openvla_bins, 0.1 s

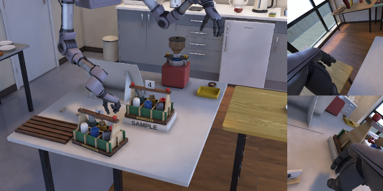R -183 90 1824, 0 90 44, 87 -22 45, 22, tips 15 28 125, 22 66 125, 5 66 125, -11 40 66, -27 38 59. L 375 -368 1839, -17 90 39, -60 -41 69, 96, tips 15 12 123, 26 -105 124, 5 -106 125, -16 -106 122, -40 -102 103. Base. Camera 966, -1 -90 -44

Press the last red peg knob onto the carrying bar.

130 122 116 128 140 133 87 128 128 128 128 128 128 128 128 128 128 128 128 128 128 128 128 128 128 128 128 128 255 128 128 128 128 128 128 128 128 128 128 128 128 128 128 128 128 128 128
